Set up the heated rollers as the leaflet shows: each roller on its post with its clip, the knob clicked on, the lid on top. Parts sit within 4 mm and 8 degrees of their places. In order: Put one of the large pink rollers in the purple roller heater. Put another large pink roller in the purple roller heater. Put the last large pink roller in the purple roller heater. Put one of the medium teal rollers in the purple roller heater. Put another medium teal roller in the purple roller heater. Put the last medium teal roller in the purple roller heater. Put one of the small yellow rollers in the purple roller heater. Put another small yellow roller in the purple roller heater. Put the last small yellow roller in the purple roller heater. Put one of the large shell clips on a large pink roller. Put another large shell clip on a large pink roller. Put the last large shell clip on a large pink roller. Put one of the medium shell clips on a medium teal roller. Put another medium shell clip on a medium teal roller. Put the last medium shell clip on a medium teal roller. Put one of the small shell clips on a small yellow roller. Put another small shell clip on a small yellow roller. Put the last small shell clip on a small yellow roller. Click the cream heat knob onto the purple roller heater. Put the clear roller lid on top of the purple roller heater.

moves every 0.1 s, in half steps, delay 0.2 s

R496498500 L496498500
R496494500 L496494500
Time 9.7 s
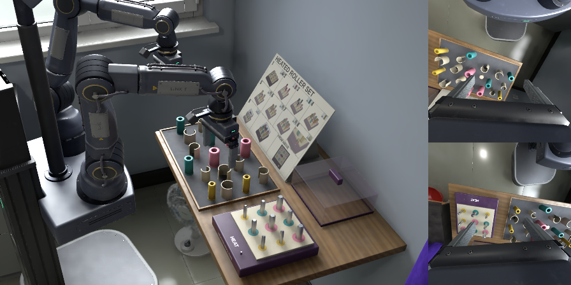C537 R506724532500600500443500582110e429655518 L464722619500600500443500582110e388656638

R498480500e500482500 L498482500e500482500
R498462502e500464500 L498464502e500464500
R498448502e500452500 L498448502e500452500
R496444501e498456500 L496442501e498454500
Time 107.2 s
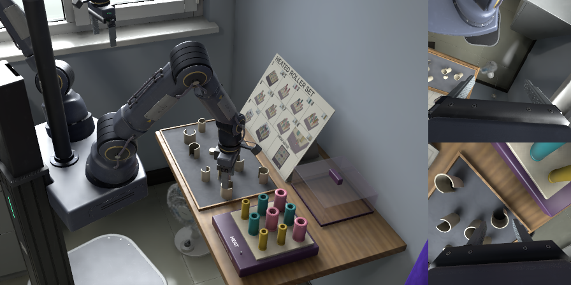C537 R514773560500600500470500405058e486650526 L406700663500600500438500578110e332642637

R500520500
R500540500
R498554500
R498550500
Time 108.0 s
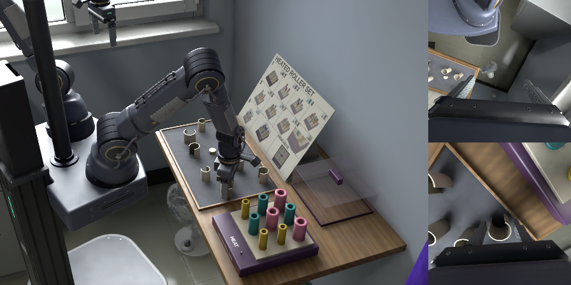C537 R514785560500600500470500405058e494656530 L406700663500600500438500578110e332642637

hold
R498500500
hold
hold
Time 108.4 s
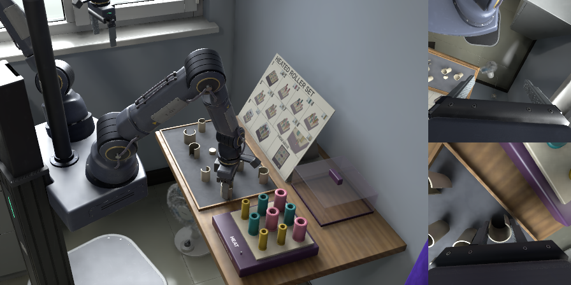C537 R514785560500600500470500405044e495657531 L406700663500600500438500578110e332642637

hold
R498500500500500500490
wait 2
R498474500
R498446500
R501420496500504498500
R507414493500514500500
R523418486498542498500
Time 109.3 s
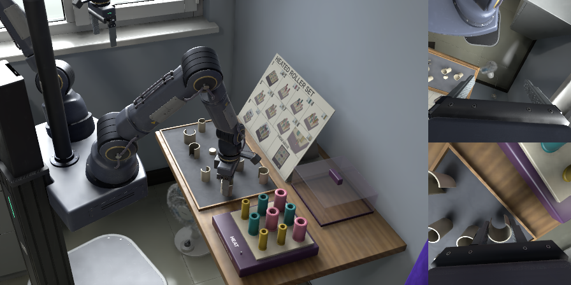C537 R514780560500600500470500405044e492654529 L406700663500600500438500578110e332642637

R539436477498570498500
R548450470497590495500
R549464466496594497500
R549472466494594497500
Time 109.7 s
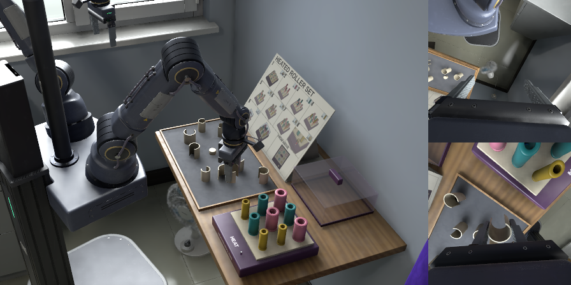C537 R519764558501600499445500416044e481646524 L406700663500600500438500578110e332642637

R549476464494596497500
R549478466494594497500
R549480466494594499500
R547482468494594501500
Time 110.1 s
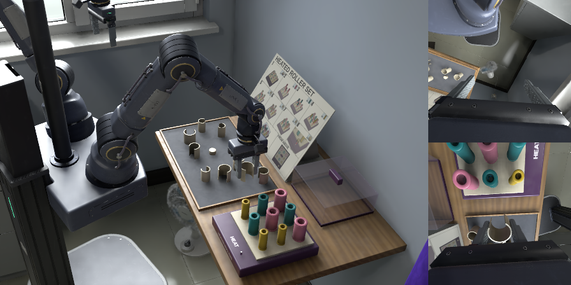C537 R529758551501600495405500469044e480645526 L406700663500600500438500578110e332642637

R547482468494594501500
R547482468494596501500
R547482468495596503500
R546484470495596503500
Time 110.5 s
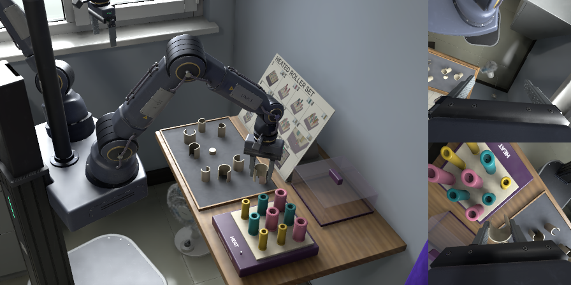C537 R539754544496600491406500535044e484647529 L406700663500600500438500578110e332642637

R544490470497592504500
R540502473497586504500
R535514478497572504500
R523518486500546502500
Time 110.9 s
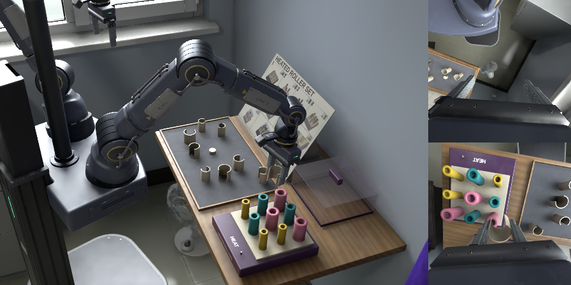C537 R549752538488599493450500587044e490652532 L406700663500600500438500578110e332642637

R509516494500520500500
R498508498
hold
hold
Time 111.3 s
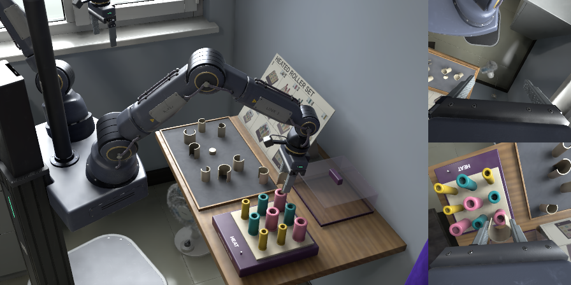C537 R555755535484599497483500599044e496658533 L406700663500600500438500578110e332642637

hold
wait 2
R498498502
hold
hold
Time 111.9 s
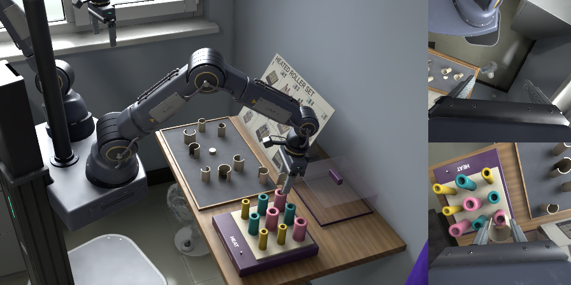C537 R554755535484599497483500599044e496658533 L406700663500600500438500578110e332642637

hold
R498506500
R498514500
R496518499
R496516499
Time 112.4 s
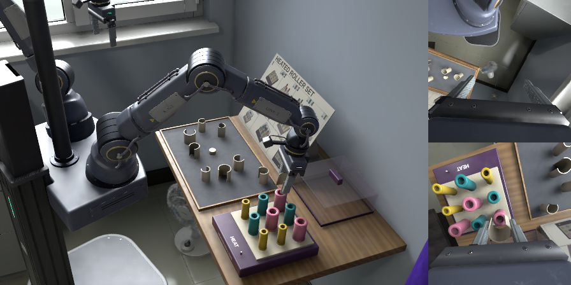C537 R554756535485599497483500599044e496658533 L406700663500600500438500578110e332642637

R496518501501500492500
R496522501503500484500
R494530499504500478500
R496540499504500478500
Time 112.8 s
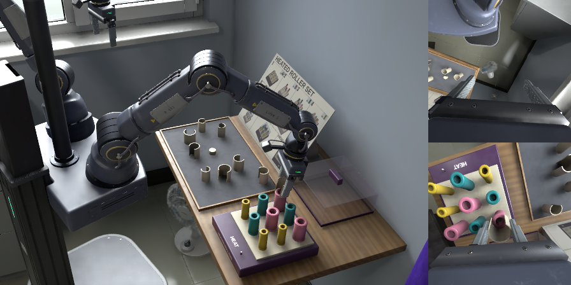C537 R554760535486599498483500599044e497659533 L406700663500600500438500578110e332642637

R498554500503500486500
R498562500
R498550498
R498526498
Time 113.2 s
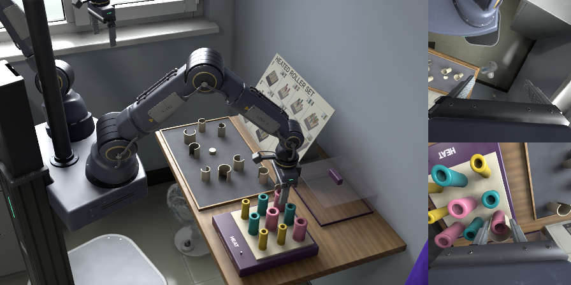C537 R554768535499600500483500599044e496658532 L406700663500600500438500578110e332642637

R498510500
hold
hold
R498502500500500500500
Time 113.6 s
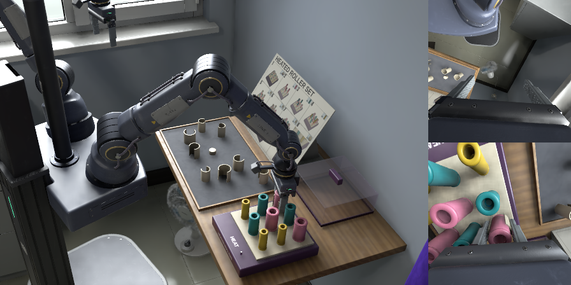C537 R554775535499600500483500599044e499661532 L406700663500600500438500578110e332642637

hold
hold
R498502500500500500510
R498502500500500500508
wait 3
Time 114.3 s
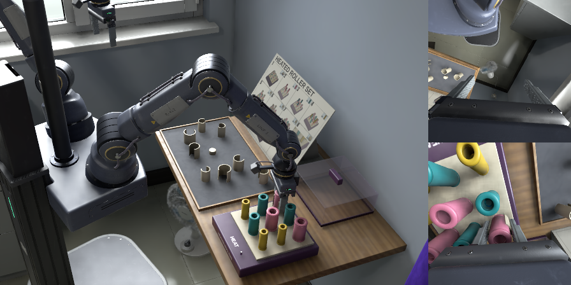C537 R554776535500600500483500599049e499661532 L406700663500600500438500578110e332642637

hold
R496496499
hold
hold
hold
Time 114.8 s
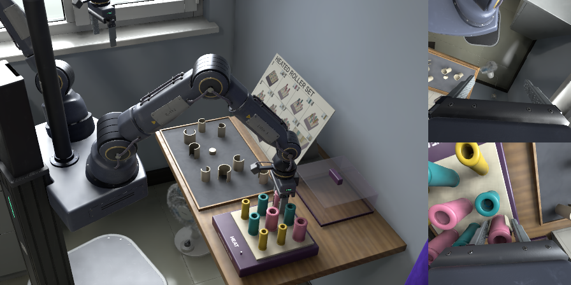C537 R554776535500600500483500599052e499661532 L406700663500600500438500578110e332642637

R498472500
R498444500
R498420500
R495416503
R485430516500492500500
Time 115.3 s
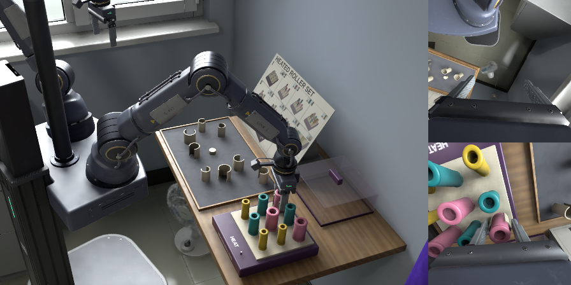C537 R554770535500600500483500599052e496658532 L406700663500600500438500578110e332642637

R469452533500484500503
R450480552500472502500
R437496566500466500500
R430508572500462500500
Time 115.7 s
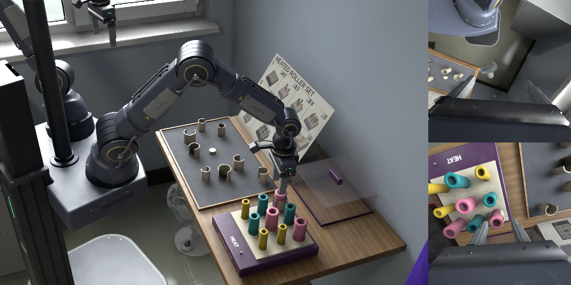C537 R551757538500600500478500598052e489651531 L406700663500600500438500578110e332642637

R430512572500462500500
R431514575500460500500
R431514575500462500500
R430516572500462500500
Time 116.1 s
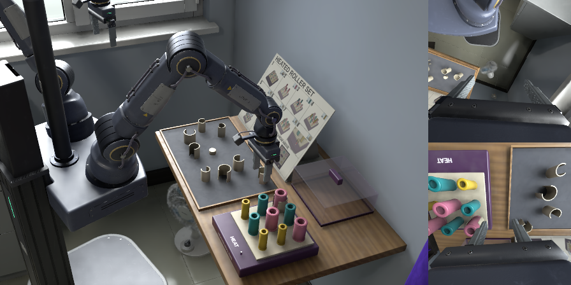C537 R538758553500600500454500589055e483646533 L406700663500600500438500578110e332642637

R429518574502460500504
R432524571502462500500
R434532569500464500500
R447542555500472500500
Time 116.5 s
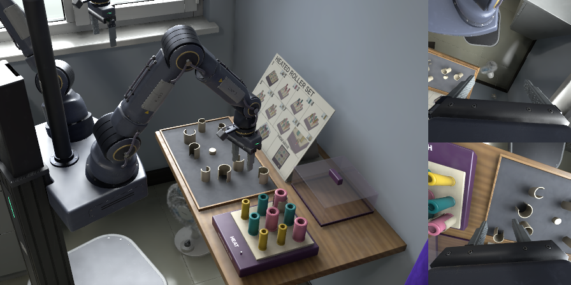C537 R524761568500600500432500573055e481644538 L406700663500600500438500578110e332642637

R462548540500480500500
R480538521502488500500
R491526506
hold
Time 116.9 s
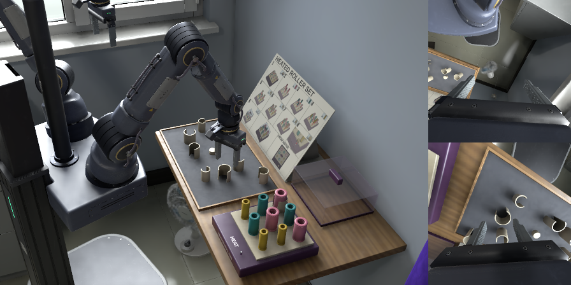C537 R513769580500600500418500557059e483646546 L406700663500600500438500578110e332642637

R498502498
hold
hold
R498520498
R500542498
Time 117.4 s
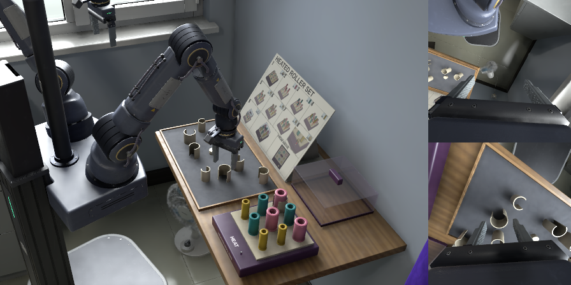C537 R512773581500600500416500555059e485648548 L406700663500600500438500578110e332642637

R500556498
R500550498
R498534498500500500500
R498518498500500500477
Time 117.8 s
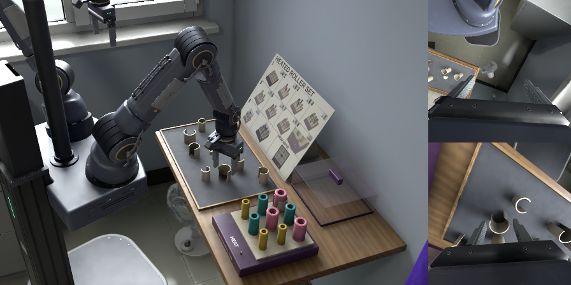C537 R512780581500600500417500555059e489652552 L406700663500600500438500578110e332642637

R498508500
hold
hold
hold
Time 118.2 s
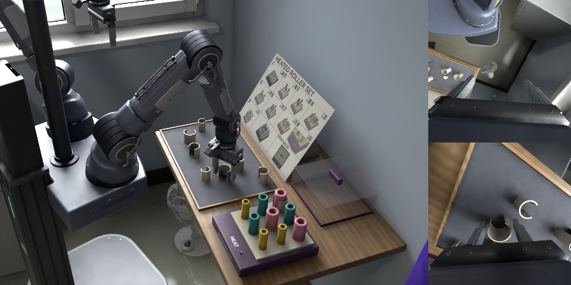C537 R512785580500600500417500555059e492655554 L406700663500600500438500578110e332642637

hold
hold
hold
R498474498
R498446498
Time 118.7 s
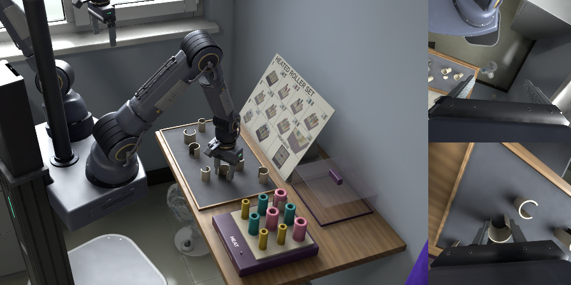C537 R512785581500600500417500555044e492655555 L406700663500600500438500578110e332642637

R501418496
R504408491498502500500
R519410473498510502500
R533426451497516504500
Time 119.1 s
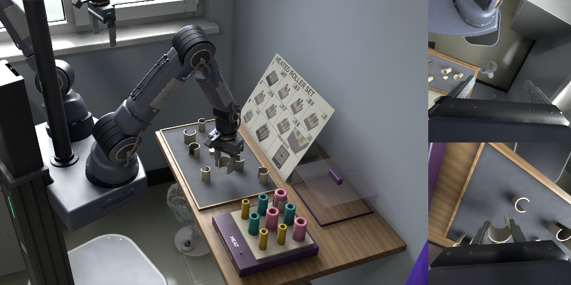C537 R512774580500600500417500555044e487650549 L406700663500600500438500578110e332642637

R548444429497522504500
R556458417495524503500
R561472410495526503500
R562480408495528503500
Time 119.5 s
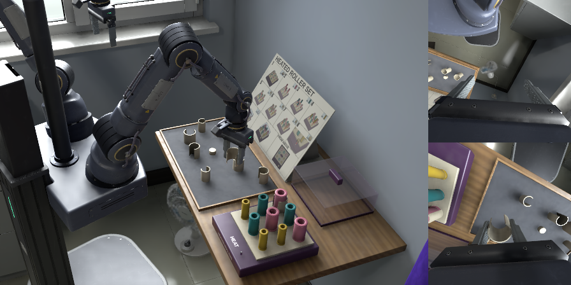C537 R520759569498600499424500565044e480643538 L406700663500600500438500578110e332642637

R562484408495528503500
R564484408495528503500
R561486412497528504500
R561488410497528504500
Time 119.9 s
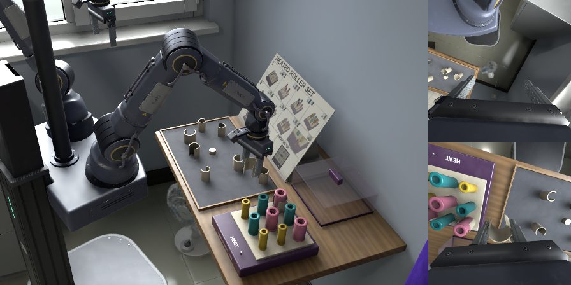C537 R533755551495600496438500578044e481644533 L406700663500600500438500578110e332642637

R561488412497528504500
R561486412497528504500
R561486410497528504500
R561486410497528504500
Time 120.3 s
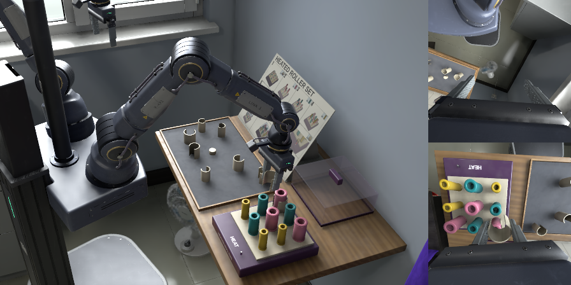C537 R546753533491599496455499589044e486649530 L406700663500600500438500578110e332642637

R561490412497526506500
R559494413497526506500
R547508431499522504500
R534520447500516500500
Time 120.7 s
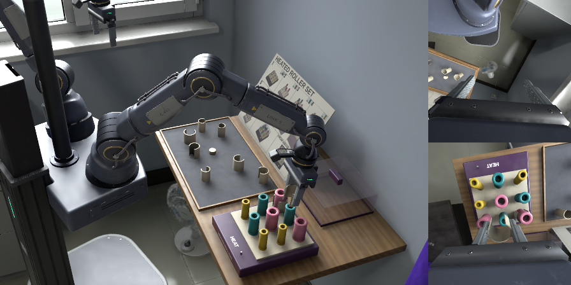C537 R559751514486599496473500596044e495658527 L406700663500600500438500578110e332642637

R518524471500508500500
R506518489498504500500
hold
hold
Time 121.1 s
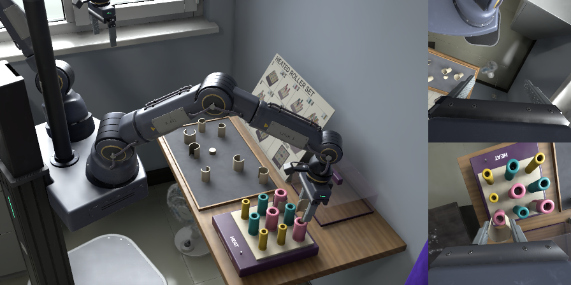C537 R566755505484599498483499598044e503669523 L406700663500600500438500578110e332642637

R498498500
hold
R498500500
R498506502
R496512501
R494516501
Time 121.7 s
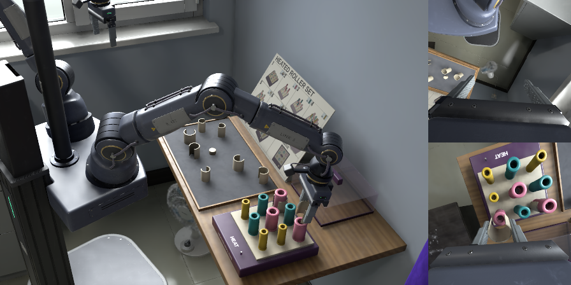C537 R566755505484599497483500599044e503670523 L406700663500600500438500578110e332642637

R494516501
R496518501501500492500
R496522499503500484500
R494528499504500478500
